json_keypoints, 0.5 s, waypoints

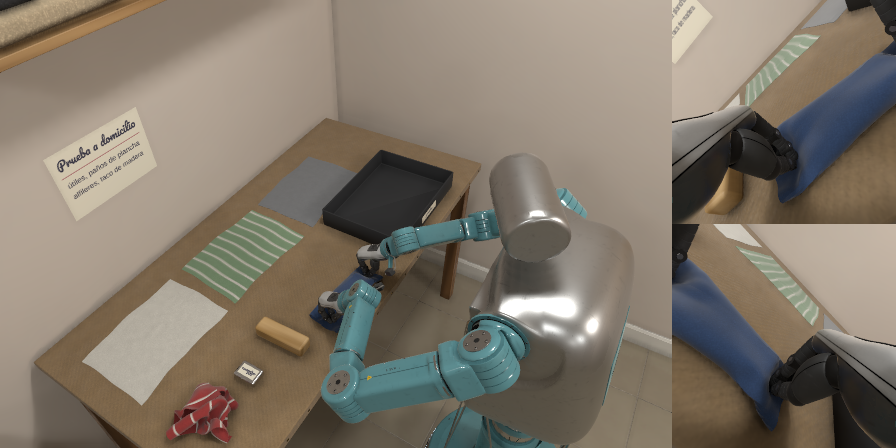R 543 -97 817, 7 0 -100, 100 0 7, 0, tips 14 41 124, 22 47 124, 5 47 125. L 543 102 816, 7 0 -100, -100 0 -7, 0, tips 15 -43 124, 22 -50 125, 4 -47 125. Base. Camera -8 806 2006, 43 -59 -68, -84 -55 -6
{"right": {"points": [534.5, -97.0, 936.7, 533.2, -97.2, 816.3, 553.1, -97.2, 817.8], "thumb": [13.9, 40.7, 123.9], "index": [21.8, 46.8, 124.5], "middle": [4.5, 47.3, 124.7]}, "left": {"points": [534.0, 102.2, 935.4, 532.7, 102.0, 815.0, 552.7, 102.0, 816.5], "thumb": [14.6, -42.6, 123.8], "index": [22.0, -49.7, 125.2], "middle": [3.7, -47.4, 124.6]}, "base": [0.0, 0.0, 0.000]}

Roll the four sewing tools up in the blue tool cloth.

{"right": {"points": [505.2, -97.4, 932.7, 503.1, -97.7, 812.3, 523.1, -97.7, 813.6], "thumb": [16.5, 53.2, 119.5], "index": [20.0, 38.3, 120.9], "middle": [4.7, 44.2, 123.1]}, "left": {"points": [505.4, 101.9, 932.9, 503.5, 101.8, 812.5, 523.8, 101.8, 813.9], "thumb": [16.9, -54.0, 118.9], "index": [20.3, -40.5, 121.3], "middle": [4.2, -44.0, 122.8]}, "base": [-0.2, 0.0, 0.000]}
